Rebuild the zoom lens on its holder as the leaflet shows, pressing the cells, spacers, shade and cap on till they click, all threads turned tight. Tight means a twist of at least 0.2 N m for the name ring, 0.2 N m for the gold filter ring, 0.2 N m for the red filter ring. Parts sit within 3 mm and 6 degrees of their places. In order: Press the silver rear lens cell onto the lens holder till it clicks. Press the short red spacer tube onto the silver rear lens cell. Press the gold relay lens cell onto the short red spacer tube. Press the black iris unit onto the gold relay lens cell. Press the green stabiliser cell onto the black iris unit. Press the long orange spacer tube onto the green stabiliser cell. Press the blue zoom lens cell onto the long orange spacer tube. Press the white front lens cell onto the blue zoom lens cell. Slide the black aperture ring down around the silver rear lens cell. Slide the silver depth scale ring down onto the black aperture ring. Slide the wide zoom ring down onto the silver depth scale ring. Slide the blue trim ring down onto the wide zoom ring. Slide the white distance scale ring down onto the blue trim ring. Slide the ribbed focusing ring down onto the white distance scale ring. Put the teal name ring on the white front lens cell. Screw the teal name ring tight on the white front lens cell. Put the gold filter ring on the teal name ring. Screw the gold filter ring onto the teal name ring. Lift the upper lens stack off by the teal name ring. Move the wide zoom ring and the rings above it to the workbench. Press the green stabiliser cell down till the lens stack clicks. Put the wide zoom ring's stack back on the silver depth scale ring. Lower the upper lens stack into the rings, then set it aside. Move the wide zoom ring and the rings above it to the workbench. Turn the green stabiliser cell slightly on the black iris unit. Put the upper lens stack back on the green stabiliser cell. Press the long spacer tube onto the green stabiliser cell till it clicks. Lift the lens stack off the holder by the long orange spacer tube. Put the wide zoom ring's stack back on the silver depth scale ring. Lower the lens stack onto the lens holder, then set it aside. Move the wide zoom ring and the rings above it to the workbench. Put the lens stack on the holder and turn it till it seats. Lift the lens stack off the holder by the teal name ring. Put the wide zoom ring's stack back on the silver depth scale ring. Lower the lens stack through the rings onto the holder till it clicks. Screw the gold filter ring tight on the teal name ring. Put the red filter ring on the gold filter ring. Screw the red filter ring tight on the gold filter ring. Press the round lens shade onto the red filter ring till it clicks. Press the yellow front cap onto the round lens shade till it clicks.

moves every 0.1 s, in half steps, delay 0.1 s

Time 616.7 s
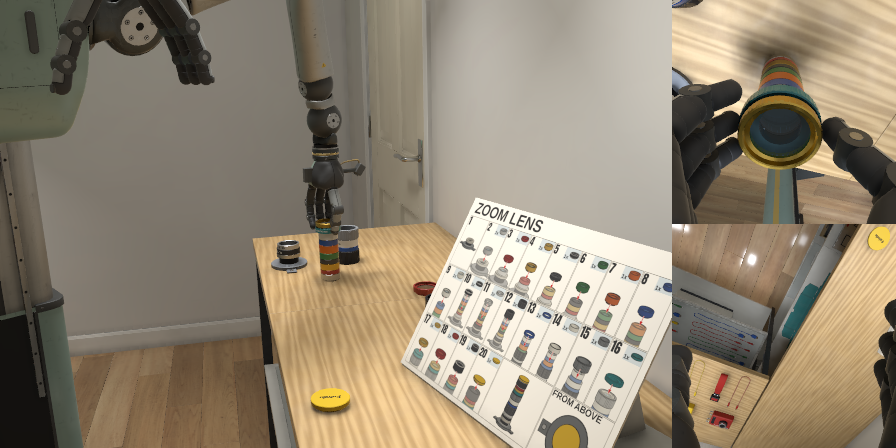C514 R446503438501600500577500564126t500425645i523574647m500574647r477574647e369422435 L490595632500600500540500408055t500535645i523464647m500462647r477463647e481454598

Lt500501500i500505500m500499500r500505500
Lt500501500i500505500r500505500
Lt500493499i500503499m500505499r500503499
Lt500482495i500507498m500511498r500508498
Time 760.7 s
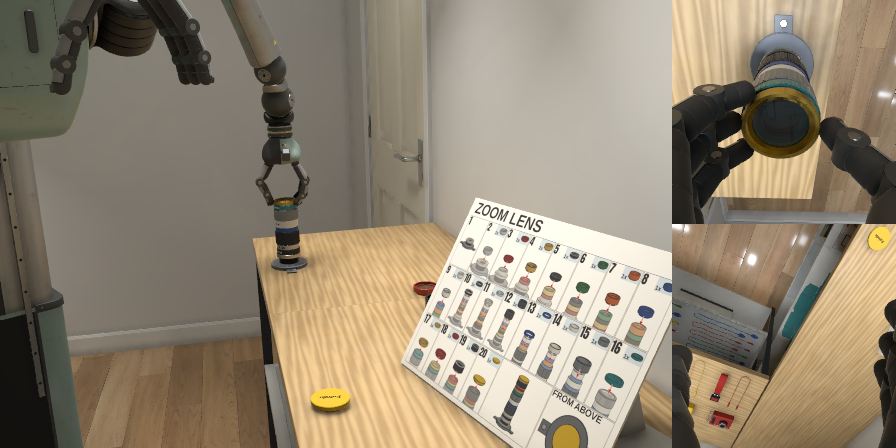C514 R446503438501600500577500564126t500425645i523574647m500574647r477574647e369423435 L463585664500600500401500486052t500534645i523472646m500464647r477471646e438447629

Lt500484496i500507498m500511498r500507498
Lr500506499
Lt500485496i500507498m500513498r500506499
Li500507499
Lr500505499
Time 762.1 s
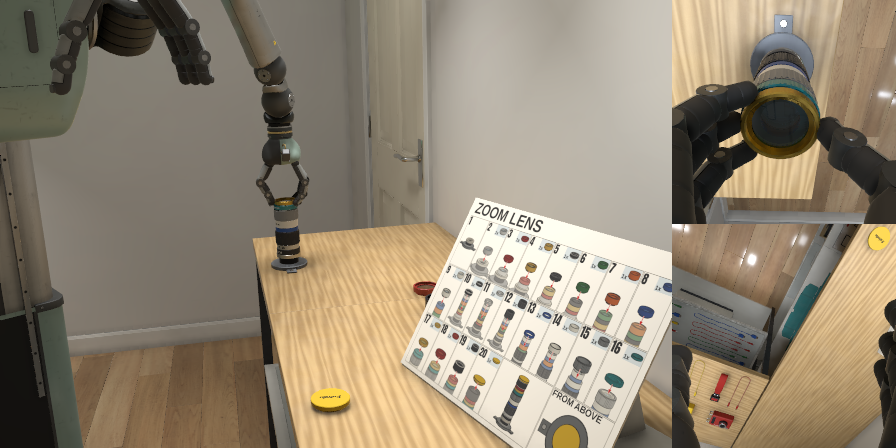C514 R446503438501600500577500564126t500425645i523574647m500574647r477574647e369423435 L463585664500600500401500489048t500531644i523474646m500465647r477475646e438447629

L498500500500568500500
L498500500500570500500
L497500503500572498500
L497500503500564498500
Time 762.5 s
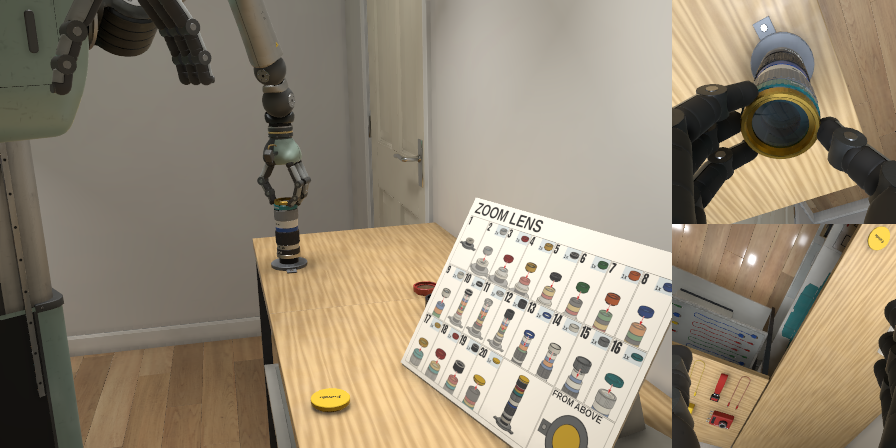C514 R446503438500600500577500564126t500425645i523574647m500574647r477574647e369423435 L463585664500600500409500540048t500531644i523474646m500465647r477475646e444447626

L498500500500540500500
hold
hold
L498500500500528500500
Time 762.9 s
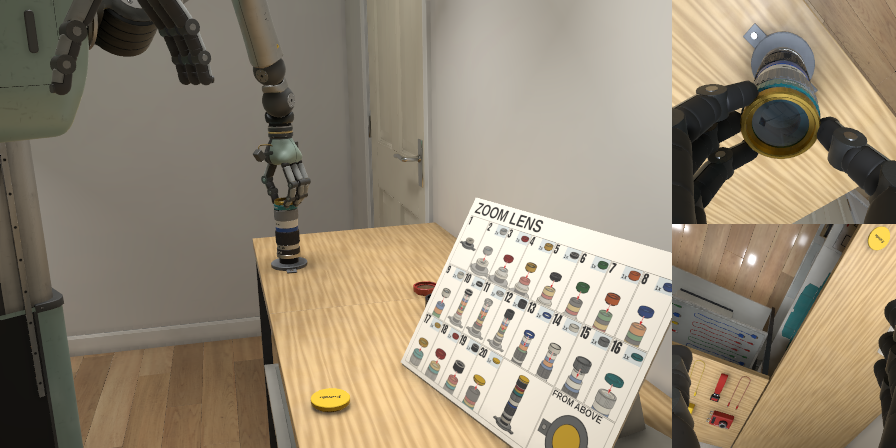C514 R446503438501600500577500564126t500425645i523574647m500574647r477574647e369422435 L464585664500600500421500562048t500531644i523474646m500465647r477475646e447447625

L499500502500554500500
L499500502500564500500
L498500500500566498500
L499500502500566498500
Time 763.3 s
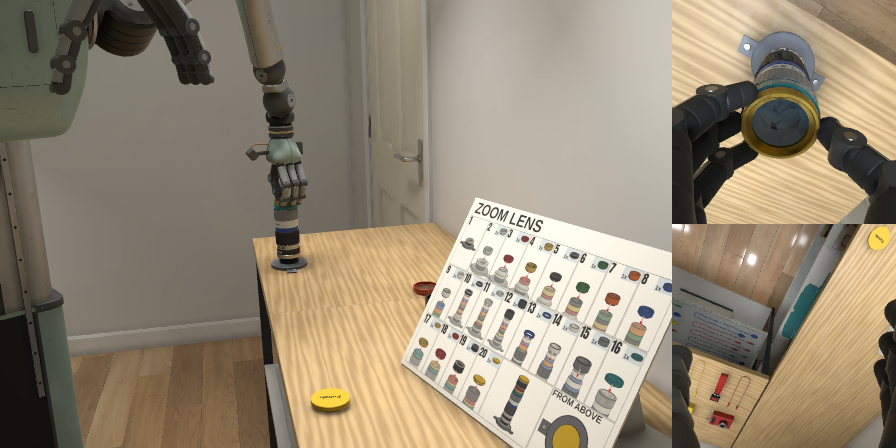C514 R446503438501600500577500564126t500425645i523574647m500574647r477574647e369422435 L464585664500600500451500587048t500531644i523474646m500465647r477475646e451448623

L499500502500566500500
L500500502500566500500
L500500500500562498500
L498500500500538498500
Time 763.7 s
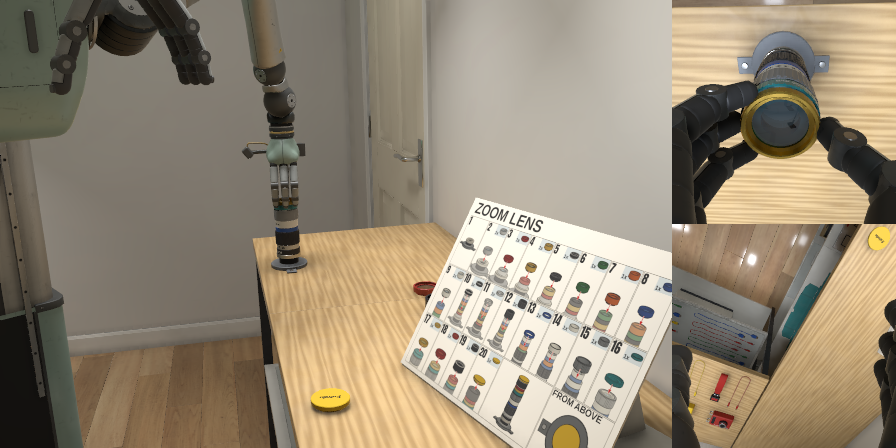C514 R446503438501600500577500564126t500425645i523574647m500574647r477574647e369422435 L464586664500600500498500600048t500531644i523474646m500465647r477475646e456449621

L498500500500514500500
hold
hold
L498500500500528500500
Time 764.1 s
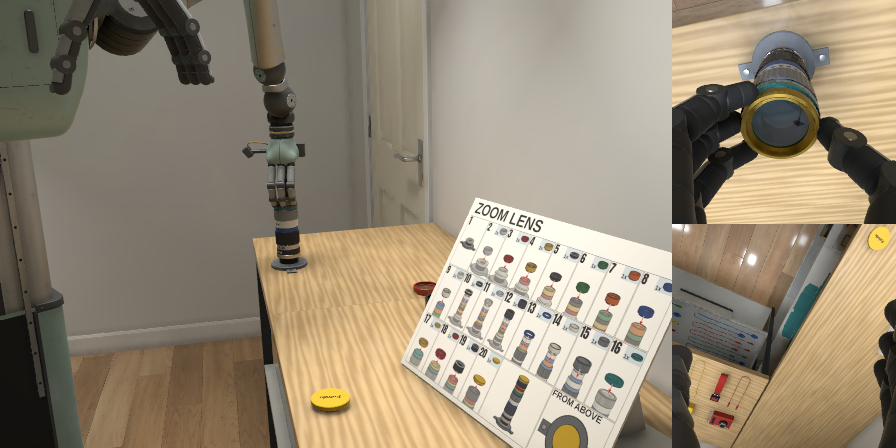C514 R446503438501600500577500564126t500425645i523574647m500574647r477574647e369422435 L464586664500600500509500600048t500531644i523474646m500465647r477475646e458450620

L498502500500556498500
L500502500500566498500
L500502500500564500500
L498502500500548500500
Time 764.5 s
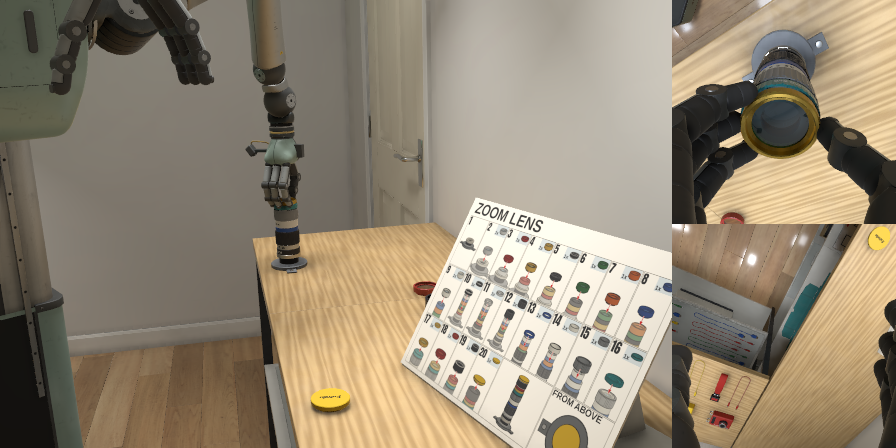C514 R446503438501600500577500564126t500425645i523574647m500574647r477574647e369422435 L464586664500600500546500589048t500531644i523474646m500465647r477475646e461451618

L498502500500532498500
L498502500500524498500
L498502500500522500500
L498502500502524500500
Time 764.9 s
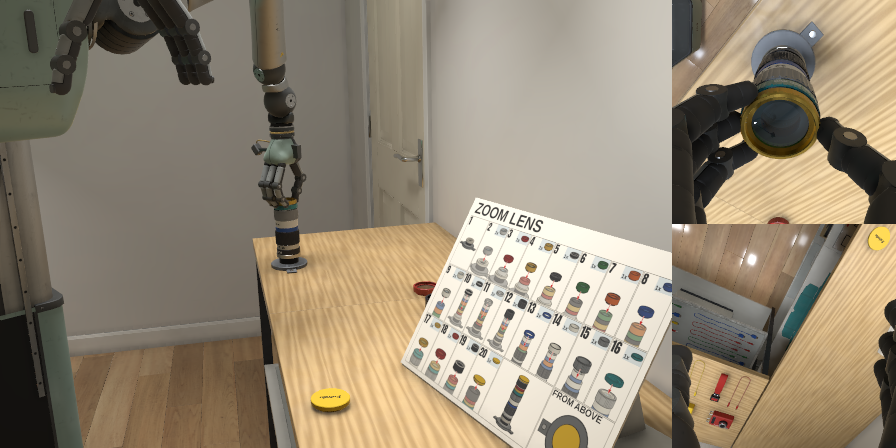C514 R446503438501600500577500564126t500425645i523574647m500574647r477574647e369422435 L464586664500600499566500575048t500531644i523474646m500465647r477475646e463453617

L500502500502526500500
L500502500500540500500
L498502500500552498500
L498502500500538498500
